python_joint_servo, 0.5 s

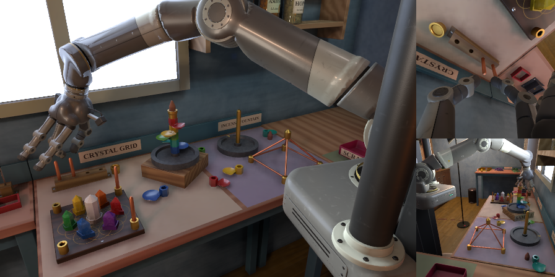R joints -42 59 18 53 -28 61 -103, 561 643 122, 12 30 -95, -78 61 10, 19, tips 0 -22 175, 30 125 157, 0 20 178, -30 122 160. Torso joints 768. Camera -316 446 519, 88 -23 -42, -25 -97 -1
arm.servo_j([-0.733, 1.027, 0.313, 0.923, -0.485, 1.062, -1.791])
arm.gripper.move(0.019)
arm.move_thumb(0.000, -0.022, 0.175)
arm.move_index(0.030, 0.125, 0.157)
arm.move_middle(0.000, 0.020, 0.178)
arm.move_ring(-0.030, 0.122, 0.160)
torso.move(0.768)

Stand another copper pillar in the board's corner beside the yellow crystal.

arm.servo_j([-0.731, 1.061, 0.313, 0.948, -0.478, 0.988, -1.763])
arm.gripper.move(0.020)
arm.move_thumb(0.000, -0.023, 0.175)
arm.move_index(0.030, 0.124, 0.157)
arm.move_ring(-0.030, 0.126, 0.155)
